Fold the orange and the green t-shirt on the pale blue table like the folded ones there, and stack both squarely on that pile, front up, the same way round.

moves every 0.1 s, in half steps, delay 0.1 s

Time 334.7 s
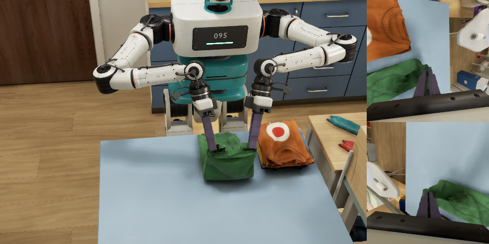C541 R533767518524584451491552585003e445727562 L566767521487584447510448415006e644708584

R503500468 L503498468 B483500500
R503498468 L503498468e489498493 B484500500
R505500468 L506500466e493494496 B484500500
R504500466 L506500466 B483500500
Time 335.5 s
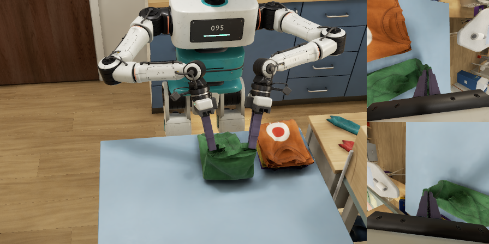C541 R533767518524584451490552585003e448727574 L566767521487584447509448415006e638709596

R503498468 L503498468 B483500500
R505500468 L505498468 B484500500
R505500468 L503500468 B484500500
R503500468 L503500468 B484500500
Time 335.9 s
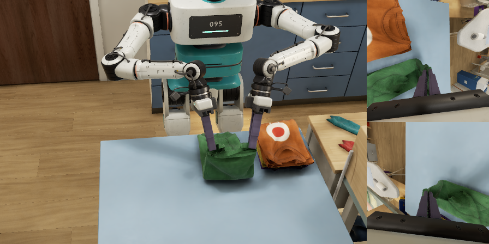C541 R533767519524584451491552585003e450727580 L566767521487584447509448415006e635710602

R503500470 L505500470 B484500499
R502498472 L502500472 B485500499
R504500472 L502500472 B486500500
R502500472 L504500472 B487500501
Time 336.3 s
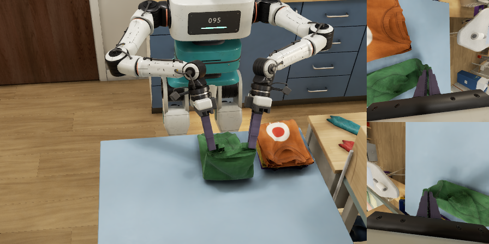C541 R533767519524584451491552585003e452726586 L566767521487584447509448415006e631711607

R502500474 L504500474 B487500500
R503498476 L504500474 B487500500
R503500476 L503500476 B488500500
R503500478 L503500478 B488500500
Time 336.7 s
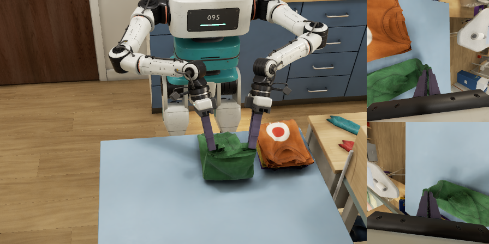C541 R533767519524584451491552585003e455726591 L566767521487584447509448415006e627712611

R503500478 L503500478 B489500500
R503498480 L500498482 B490500500
R502500482 L500498482e487494495 B491500500
R502500484 L502500482 B492500500
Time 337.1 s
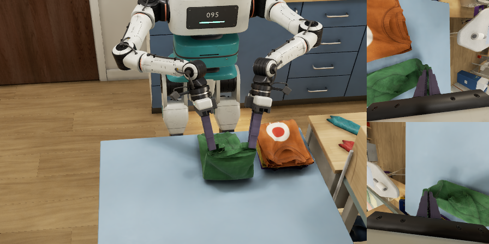C541 R533767519524584451491552585003e458726595 L566767522487584447509448415006e623712614

R501500486 L503498486 B493500500
R501500488 L503502488 B494500500
R502500490 L503500488 B494500500
R500500490 L500500490 B495500500
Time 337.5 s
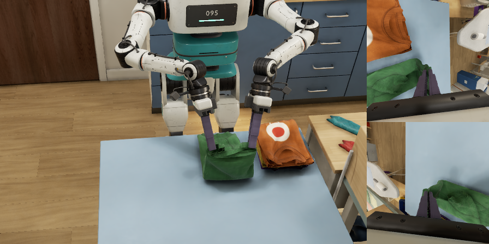C541 R533767519524584451491552585003e459725598 L566767522487584447509448415006e621712617

R500498492 L499498494 B496500500
R499498494 L501500494 B497500500
R501500496 L501500496
hold
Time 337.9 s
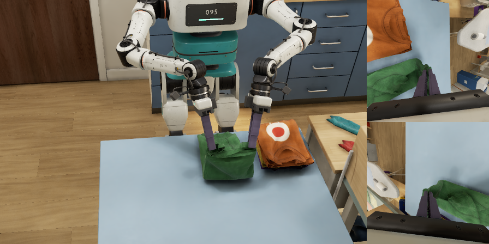C541 R533767519524584451491552585003e460725599 L566767522487584447510448415006e619712618

hold
L500500498
R500500500
hold
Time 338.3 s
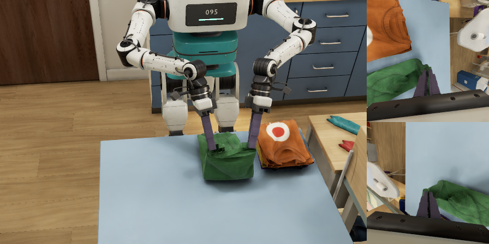C541 R533767519524584451491552585003e461725599 L566767521487584447509448415006e619712618

hold
R497498520494500499500 L497498520494500499500
R493494539488498497500 L495496540490500500500
R490496551488498497500 L495494550487502501500
R494500552488500497500 L494500552487502501500
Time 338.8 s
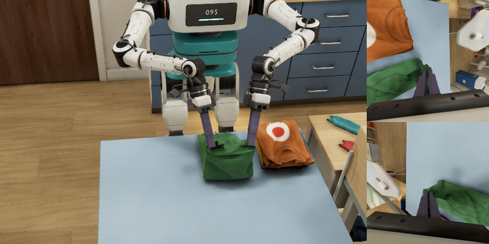C541 R532767523525581447491556582003e455727601 L565767526487582444509445417006e624712620

R495504550488500497500 L494506552488500499500
R493506550488498497500 L494506552486500499500
R493508550488498497500 L495508550486502499500e532498520
R495512548488500497500 L495512548488502499500e525500516
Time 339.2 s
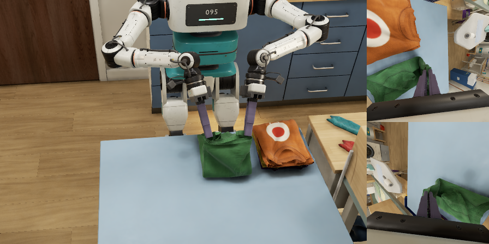C541 R531767534527575440492564576003e445730604 L564767537487575435509436424006e633712625

R496514546486500499500 L496514546488502499500e525510516
R494516546486498499500 L496516546487500501500
R494518544488498497500 L496520546487500501500
R495522542488498497500e477518519 L495520542488502499500
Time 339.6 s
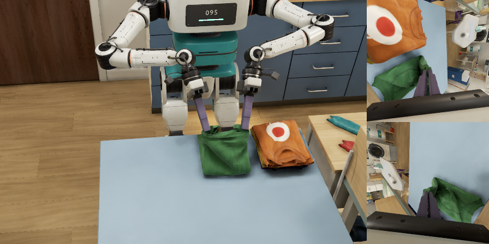C541 R530770545529568433492572569003e438735608 L563770548487568428508428431006e639714628

R495524540488500499500e479520518 L495524540488502499500
R497524538486500497500e484522517 L495526538488502499500
R496528534486498497500e485526519 L496530534488500499500
R497532532488498499500 L497530532486500499500
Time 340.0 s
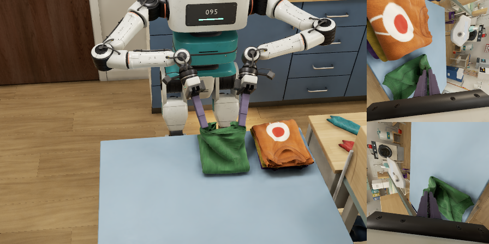C541 R528775554531561427494578562003e433739613 L562775557486561422507422438006e642720631

R495534530488498499500 L495532530486502499500
R496534528486498497500 L498534528486502499500
R497536524486500497500 L499536524486502499500
R497538520486500497500 L497538522488502499500
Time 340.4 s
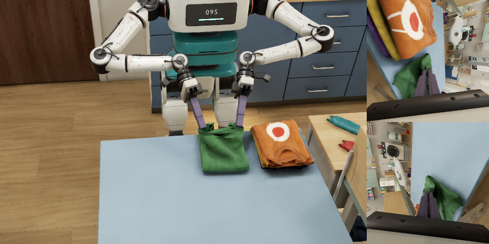C541 R527782561533553422494584554003e430746617 L561782564485553416506416446006e643728632

R498540516486498499500 L498540516488500499500
R497538514488498499500 L497536514488500499500
R498522508492500498500 L498522508492502500500
hold
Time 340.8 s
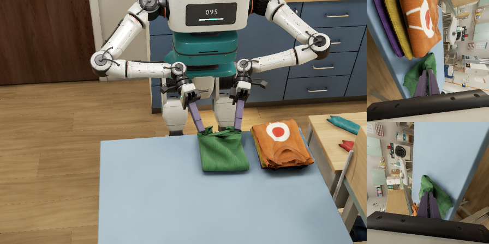C541 R527791565534544417495589546003e429754622 L560791568485545412505411454006e642738633

hold
R500500500 L500500500
hold
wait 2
R500508500496498499500 L500508502496500499500
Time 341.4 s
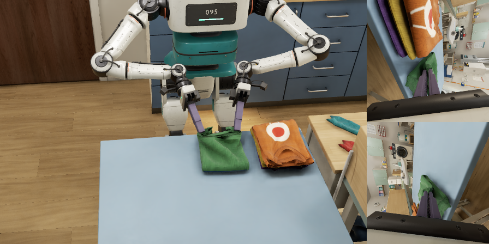C541 R527792565534543417495589544003e429755623 L560792568484544411505411455006e642739634

R502518500494498499500 L502518502494500501500
R500524498492500500500 L501524504492500500500
R502522498492500500500 L501524504492500498500e494516501
R502522500494500499500 L501522504492500498500
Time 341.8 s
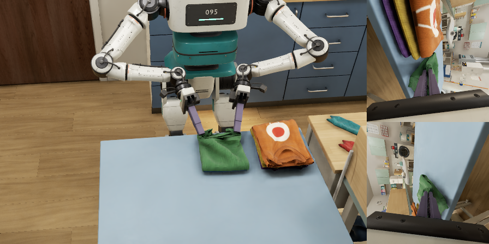C541 R527795565535540415495591541003e429757625 L560795569484540410505409459006e641742635

R502520500494498499500 L502520502494500501500
R502512500 L500512502
R502504500498500500500 L500504502498502500500
L500500500
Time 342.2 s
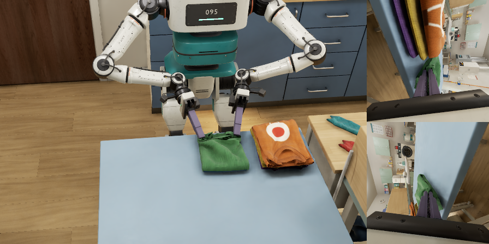C541 R528799565536536414496593537003e430760626 L560799569484536408505407463006e640745635

hold
hold
R500498498500500500510 L500498500500500500503
R500496498500500500512 L500496498500500500509
R500494500 L500494498
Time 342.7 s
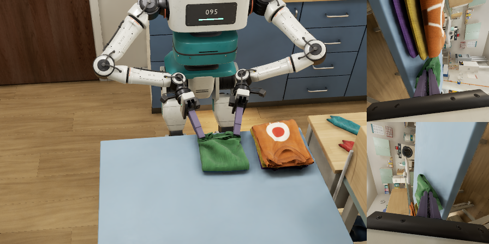C541 R528799565536536414496593537003e430760626 L560799569484536408504407463006e640745635

R498494500
L500498500
hold
hold
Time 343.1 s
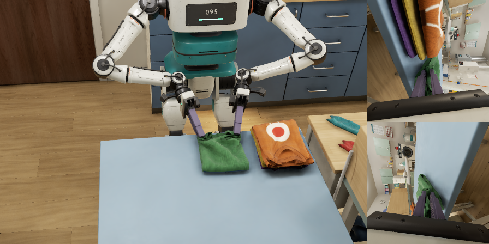C541 R528798565536536414496593537015e430759626 L560798569484536408504407463015e641745635

L500500502
R500500508 L500500510
R498500518 L500500518
R495500523e495498503 L499500522
R495500521 L499498520
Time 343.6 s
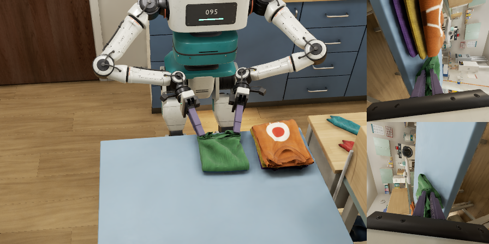C541 R527798567536536414496593537015e429760627 L560798571484536408504407463015e641745636

R495498521 L499498520
R495500521 L501500523
R495500521 L499500522
R497500522 L499498522
